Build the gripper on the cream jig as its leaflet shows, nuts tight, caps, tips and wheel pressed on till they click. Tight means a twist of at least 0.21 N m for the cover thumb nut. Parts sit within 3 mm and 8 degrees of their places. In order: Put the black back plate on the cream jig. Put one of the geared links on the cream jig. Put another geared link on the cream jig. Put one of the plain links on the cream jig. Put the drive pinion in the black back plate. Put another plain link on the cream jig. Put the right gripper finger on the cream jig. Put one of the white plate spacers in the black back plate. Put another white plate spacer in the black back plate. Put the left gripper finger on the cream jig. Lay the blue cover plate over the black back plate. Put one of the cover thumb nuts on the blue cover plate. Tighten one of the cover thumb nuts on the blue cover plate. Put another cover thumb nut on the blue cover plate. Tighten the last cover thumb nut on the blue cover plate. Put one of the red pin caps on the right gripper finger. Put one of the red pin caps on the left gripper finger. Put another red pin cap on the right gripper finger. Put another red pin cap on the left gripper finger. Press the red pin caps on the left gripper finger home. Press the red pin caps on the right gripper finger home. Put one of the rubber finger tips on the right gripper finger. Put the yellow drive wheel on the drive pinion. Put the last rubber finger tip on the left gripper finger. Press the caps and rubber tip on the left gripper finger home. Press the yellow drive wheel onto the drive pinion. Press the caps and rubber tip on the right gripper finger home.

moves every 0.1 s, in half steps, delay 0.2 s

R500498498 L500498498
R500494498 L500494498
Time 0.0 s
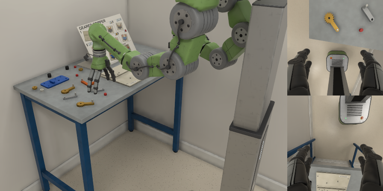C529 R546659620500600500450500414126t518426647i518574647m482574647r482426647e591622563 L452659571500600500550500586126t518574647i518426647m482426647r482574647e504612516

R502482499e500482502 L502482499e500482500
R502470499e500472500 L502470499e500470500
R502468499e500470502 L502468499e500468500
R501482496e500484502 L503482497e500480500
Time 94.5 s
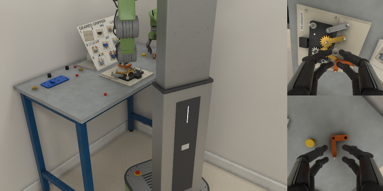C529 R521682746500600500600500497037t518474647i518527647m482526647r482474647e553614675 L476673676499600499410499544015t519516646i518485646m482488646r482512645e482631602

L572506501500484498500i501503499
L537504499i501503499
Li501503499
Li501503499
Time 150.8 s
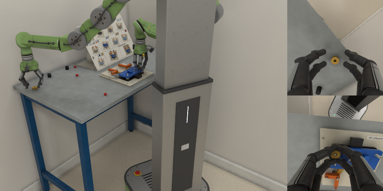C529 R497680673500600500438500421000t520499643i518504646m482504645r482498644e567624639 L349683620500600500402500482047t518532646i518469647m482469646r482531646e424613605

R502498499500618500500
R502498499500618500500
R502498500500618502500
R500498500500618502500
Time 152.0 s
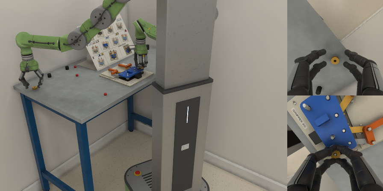C529 R497680673500600500459500591000t520499643i518507648m482503645r482498644e566631639 L349683620500600500402500482047t518532646i518469647m482469646r482531646e424613605

R502496500t499505496i500481487m500485490r500513492
Rt499490502i500502497m500505499r500494501
R500494500t499485504i500510500m500513502r500486503
R502486499t499485504i500514501m500516503r500485503
R503480497502492500500t498489503i500513502m500514503r500486503e498488500 Le498500500
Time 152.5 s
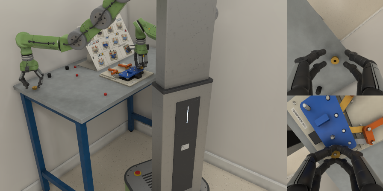C529 R497680673500600500459500591000t520498643i518505645m482503644r482497644e566631639 L349683620500600500402500482047t518532646i518469647m482469646r482531646e424613605

R503480497502460500500t499497501i500504500m500506501
R502484499500422500500m500501500r500499500
R504492501500396500500i500498500m500498500r500503500
R504498501500386498500t500501499r500503499
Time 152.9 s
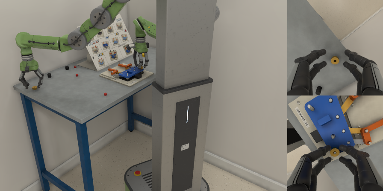C529 R497677673499600501449499586021t518482647i518519647m482519647r482481647e566629639 L349683620500600500402500482047t518532646i518469647m482469646r482531646e424613605

R502498499500382498500
R502498499500382500500
R502500499500380500500
R504500499500380500500
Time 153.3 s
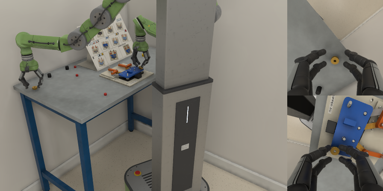C529 R497676673500600500403500526018t518483646i518517647m482517647r482483647e566627639 L349683620500600500402500482047t518532646i518469647m482469646r482531646e424613605

R502498499500382500500
R502500500502382500500e502480499 Le496498499
R502498500502382500500
R502498499500382500500
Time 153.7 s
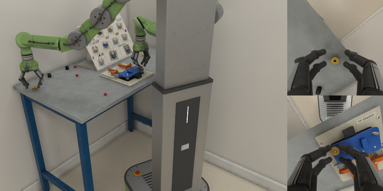C529 R497676673500600500417500444017t518483646i518517647m482517647r482483646e566624639 L349683620500600500402500482047t518532646i518469647m482469646r482531646e424613605

R502498499500382500500
R502500499500382500500
R504500499502382500500
R502500499500380500500
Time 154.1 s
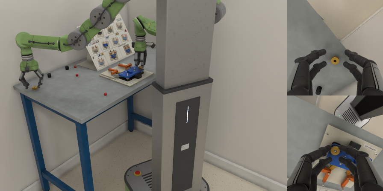C529 R497675673500600500486500401017t518483646i518517647m482517647r482483646e567621639 L349683620500600500402500482047t518532646i518469647m482469646r482531646e424613605

R502498499500380500500
R502498500500382500500
R502498500502382500500
R502500499502382500500
